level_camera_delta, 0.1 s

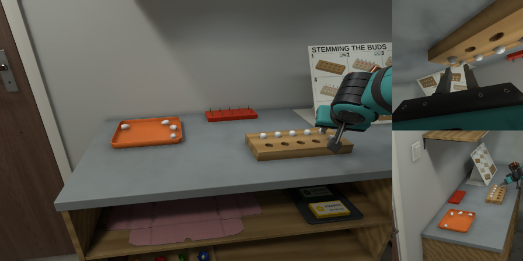R 383 298 608, 26 65 71, -94 0 35, 29. Camera 1155, -1 43 90, 100 3 0

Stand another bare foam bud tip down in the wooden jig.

R451477519488509505502
